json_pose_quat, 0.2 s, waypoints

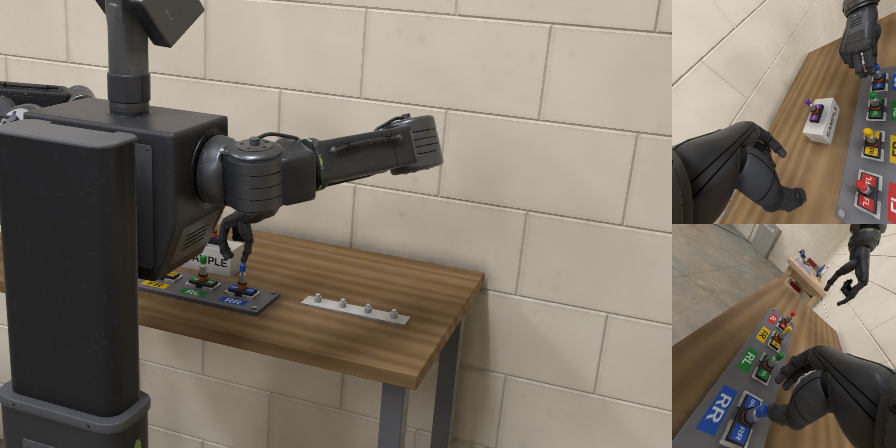R 385 -17 950, 0 -1 -100, 18 98 -1, 25, tips 13 21 104, 20 58 106, 6 58 106, -8 33 55, -18 33 50. L 431 261 1042, 0 0 -100, -82 57 0, 28, tips 13 -11 104, 13 -68 105, 5 -37 62, -8 -33 55, -18 -33 50. Base. Camera -1072 -769 1567, 89 33 -31, 36 -93 5
{"right": {"position": [0.385, -0.017, 0.950], "rotation": [0.001, -0.088, -0.996, 0.005], "gripper": 0.025, "thumb": [0.013, 0.021, 0.104], "index": [0.020, 0.058, 0.106], "middle": [0.006, 0.058, 0.106], "ring": [-0.008, 0.033, 0.055], "little": [-0.018, 0.033, 0.050]}, "left": {"position": [0.431, 0.261, 1.042], "rotation": [0.000, -0.461, 0.887, 0.000], "gripper": 0.028, "thumb": [0.013, -0.011, 0.104], "index": [0.013, -0.068, 0.105], "middle": [0.005, -0.037, 0.062], "ring": [-0.008, -0.033, 0.055], "little": [-0.018, -0.033, 0.050]}, "base": [0.000, 0.000, 0.000]}

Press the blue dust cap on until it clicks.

{"right": {"position": [0.390, -0.058, 1.020], "rotation": [0.001, -0.194, -0.981, 0.002], "gripper": 0.044, "thumb": [0.013, 0.011, 0.104], "index": [0.020, 0.067, 0.106], "middle": [0.006, 0.067, 0.106], "ring": [-0.008, 0.033, 0.056], "little": [-0.018, 0.032, 0.049]}, "left": {"middle": [0.005, -0.037, 0.063], "ring": [-0.008, -0.034, 0.055], "little": [-0.018, -0.033, 0.049]}, "base": [0.000, -0.001, 0.000]}
